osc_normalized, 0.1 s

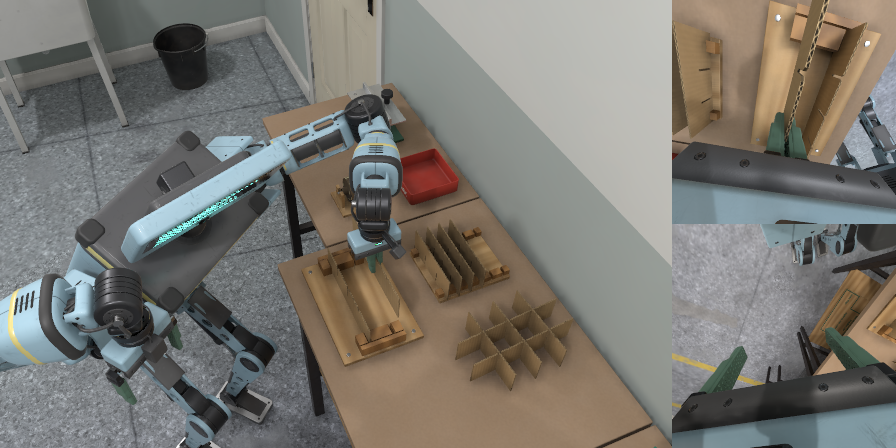R 312 -299 333, 0 0 -100, 0 100 0, 110. L 462 227 127, 1 1 -100, -62 -79 -1, 3. Base. Camera 912 -611 1323, -37 56 -74, 86 51 -4

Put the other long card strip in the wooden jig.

[0.000, 0.000, 0.000, 0.000, 0.000, 0.000, -1.00, -0.004, -0.007, -0.030, 0.000, 0.000, 0.000, 1.00, 0.000, 0.000, 0.000]
